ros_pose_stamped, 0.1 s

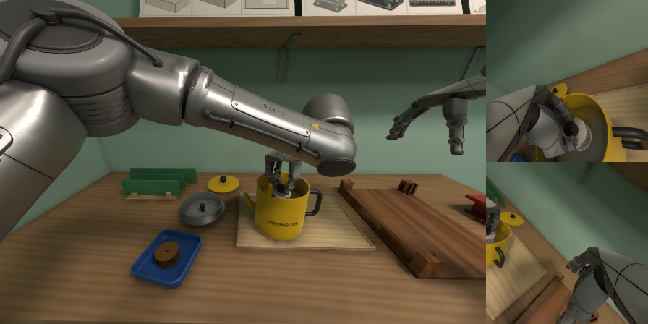R 409 -537 292, 0 0 -100, 100 0 0, 104, tips 9 -10 133, 25 112 135, 7 113 135, -11 113 131. L 508 -231 151, 0 0 -100, -97 -25 0, 24, tips 15 -28 134, 25 -68 135, 7 -69 135, -11 -43 71. Base. Head -14 24. Camera 144 -25 409, 89 -22 -41, -24 -97 0
right_pose: {position: {x: 0.4092, y: -0.5366, z: 0.2922}, orientation: {x: -0.707, y: -0.707, z: 0.001, w: 0.001}}
right_gripper: {position: 0.1037}
right_thumb: {thumb_x: 0.0088, thumb_y: -0.0100, thumb_z: 0.1331}
right_index: {index_x: 0.0249, index_y: 0.1123, index_z: 0.1349}
right_middle: {middle_x: 0.0065, middle_y: 0.1127, middle_z: 0.1353}
right_ring: {ring_x: -0.0114, ring_y: 0.1131, ring_z: 0.1313}
left_pose: {position: {x: 0.5083, y: -0.2314, z: 0.1511}, orientation: {x: -0.792, y: 0.611, z: 0.000, w: 0.000}}
left_gripper: {position: 0.0237}
left_thumb: {thumb_x: 0.0149, thumb_y: -0.0284, thumb_z: 0.1340}
left_index: {index_x: 0.0252, index_y: -0.0679, index_z: 0.1354}
left_middle: {middle_x: 0.0069, middle_y: -0.0686, middle_z: 0.1349}
left_ring: {ring_x: -0.0109, ring_y: -0.0433, ring_z: 0.0711}
base: {forward: 0.0000, left: 0.0000, turn_left: 0.000}
head: {pan: -0.243, tilt: 0.419}

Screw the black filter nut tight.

right_pose: {position: {x: 0.4087, y: -0.5378, z: 0.2918}, orientation: {x: -0.707, y: -0.707, z: 0.000, w: 0.002}}
left_pose: {position: {x: 0.5084, y: -0.2327, z: 0.1511}, orientation: {x: -0.727, y: 0.687, z: -0.003, w: 0.002}}
left_gripper: {position: 0.0070}
left_thumb: {thumb_x: 0.0149, thumb_y: -0.0354, thumb_z: 0.1330}
left_index: {index_x: 0.0252, index_y: -0.0649, index_z: 0.1344}
left_middle: {middle_x: 0.0069, middle_y: -0.0666, middle_z: 0.1338}
left_ring: {ring_x: -0.0109, ring_y: -0.0433, ring_z: 0.0683}
head: {pan: -0.246, tilt: 0.421}
